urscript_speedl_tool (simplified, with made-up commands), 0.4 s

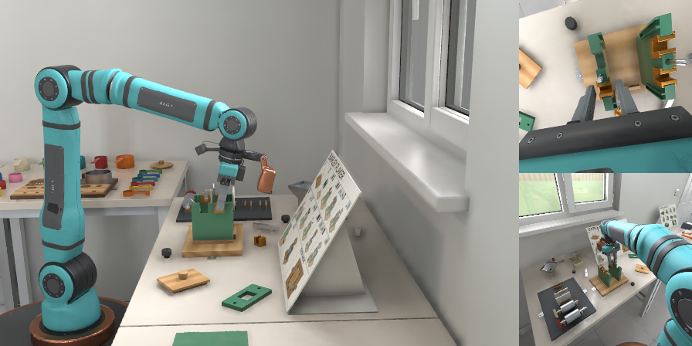R -115 469 1560, -24 97 -1, -2 0 100, 33. Camera 586, 0 24 97, 100 2 0

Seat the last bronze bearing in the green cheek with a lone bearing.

speedl(in_tool([-0.016, 0.002, -0.071, 0.02, -0.16, 0.19]), a=5)
rq_move(178)
